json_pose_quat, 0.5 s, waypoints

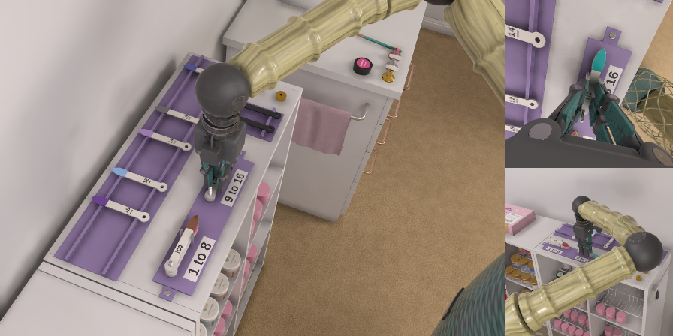R 670 45 35, -1 0 -100, -95 -32 1, 13. Camera 289 515 862, 33 -51 -79, -77 -63 9
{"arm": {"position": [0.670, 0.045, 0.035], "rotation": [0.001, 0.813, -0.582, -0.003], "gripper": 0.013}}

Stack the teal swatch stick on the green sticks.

{"arm": {"position": [0.670, 0.045, 0.034], "gripper": 0.024}}
